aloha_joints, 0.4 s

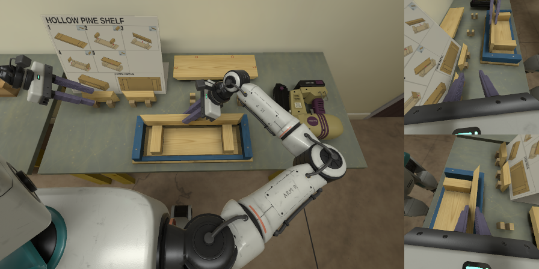R joints 69 62 -73 100 -68 69 -58, 453 -183 105, -1 61 -79, 100 -1 -2, 18. L joints 97 59 -103 96 -54 53 -52, 521 171 158, 17 -65 -74, -97 -25 0, 45. Torso joints 342. Base. Camera 99 -227 738, 41 -2 -91, -3 -100 1
[1.698, 1.031, -1.794, 1.668, -0.949, 0.928, -0.914, 0.35, 1.204, 1.081, -1.274, 1.753, -1.188, 1.206, -1.015, 0.14, 0.342, 0.000, 0.000, 0.000]

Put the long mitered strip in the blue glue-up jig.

[1.699, 1.031, -1.794, 1.668, -0.950, 0.928, -0.914, 0.35, 1.162, 1.064, -1.292, 1.735, -1.223, 1.166, -1.039, 0.06, 0.342, 0.000, 0.000, 0.000]
